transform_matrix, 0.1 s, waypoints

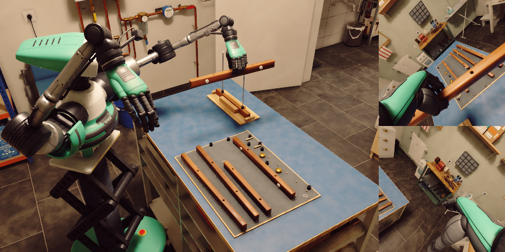R 431 -321 594, 0 0 -100, 88 -48 0, 96, tips 15 -12 123, 21 106 124, 4 106 125, -13 107 122, -28 104 102. L 530 432 355, 1 1 -100, -60 80 1, 17, tips 15 -30 124, 21 -63 125, 4 -62 125, -12 -62 122, -28 -61 109. Base. Camera 797 -997 1096, -26 77 -58, 95 29 -5
right matrix: 0.480 0.877 -0.002 0.431 0.877 -0.480 0.003 -0.321 0.002 -0.003 -1.000 0.594; gripper: 0.096; thumb: 0.015 -0.012 0.123; index: 0.021 0.106 0.124; middle: 0.004 0.106 0.125; ring: -0.013 0.107 0.122; little: -0.028 0.104 0.102
left matrix: -0.799 -0.601 0.008 0.530 -0.601 0.799 0.014 0.432 -0.015 0.006 -1.000 0.355; gripper: 0.017; thumb: 0.015 -0.030 0.124; index: 0.021 -0.063 0.125; middle: 0.004 -0.062 0.125; ring: -0.012 -0.062 0.122; little: -0.028 -0.061 0.109
base: 0.000 0.000 0.000

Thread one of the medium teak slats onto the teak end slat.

right matrix: 0.477 0.879 -0.003 0.430 0.879 -0.477 0.005 -0.321 0.003 -0.005 -1.000 0.594
left matrix: -0.735 -0.678 0.006 0.530 -0.678 0.735 0.017 0.442 -0.016 0.009 -1.000 0.364; gripper: 0.003; thumb: 0.013 -0.047 0.119; index: 0.020 -0.054 0.123; middle: 0.004 -0.058 0.124; ring: -0.013 -0.060 0.121
